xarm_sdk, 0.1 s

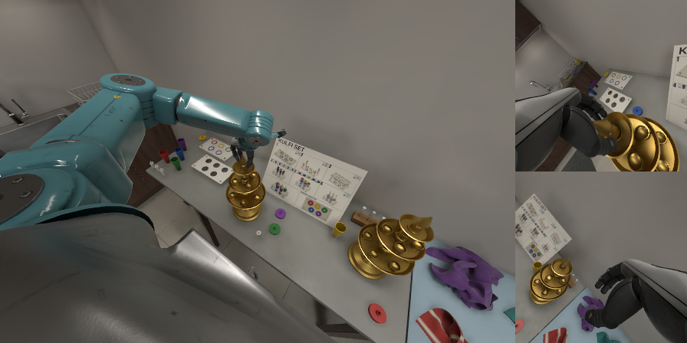R 410 -346 492, 0 0 -100, 98 20 0, 42, tips 15 18 124, 24 75 125, 7 75 125. L 424 350 337, 0 0 -100, -26 -96 0, 40, tips 15 -19 124, 24 -74 125, 6 -74 125. Base. Head 35 47. Camera 81 46 775, 55 39 -74, 58 -82 0
right.set_servo_cartesian([409.8, -346.0, 492.4, 179.9, -0.1, 101.8])
right.set_gripper_position(371)
right.move_thumb(14.9, 18.4, 124.0)
right.move_index(24.2, 75.3, 125.4)
right.move_middle(6.8, 75.1, 125.1)
left.set_servo_cartesian([424.4, 349.6, 336.7, 179.8, 0.2, -15.2])
left.set_gripper_position(350)
left.move_thumb(15.2, -19.4, 123.8)
left.move_index(23.9, -74.3, 125.4)
left.move_middle(6.3, -73.6, 124.8)
base.move(0.0, 0.0, 0.0)
head.move(35.1, 47.5)

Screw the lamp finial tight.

right.set_servo_cartesian([410.0, -346.3, 492.3, 179.9, -0.1, 101.8])
right.set_gripper_position(372)
right.move_thumb(15.0, 18.1, 124.1)
right.move_index(23.9, 76.1, 125.2)
right.move_middle(6.8, 75.0, 125.1)
left.set_servo_cartesian([424.4, 349.6, 336.7, 179.8, 0.1, -15.2])
left.set_gripper_position(298)
left.move_thumb(15.2, -23.5, 124.8)
left.move_index(23.9, -69.3, 125.4)
left.move_middle(6.3, -69.6, 125.8)
head.move(35.0, 47.5)
